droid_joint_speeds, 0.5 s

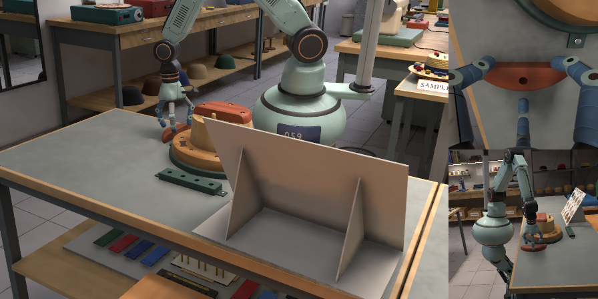R joints 76 38 114 20 33 -41, 101 -416 38, 4 10 -99, 62 -78 -5, 84, tips 0 -50 147, 43 25 147, -43 25 147. Torso joints 290. Base. Camera 1563 -50 591, -91 -12 -39, -14 99 2

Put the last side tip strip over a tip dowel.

[-0.01, 0.06, 0.00, 0.04, -0.05, -0.01, 0.41, 0.000, 0.000, 0.000, 0.000, 0.000, 0.000, 0.000, 0.000, 0.000, 0.000, 0.000, 0.000, 0.000]
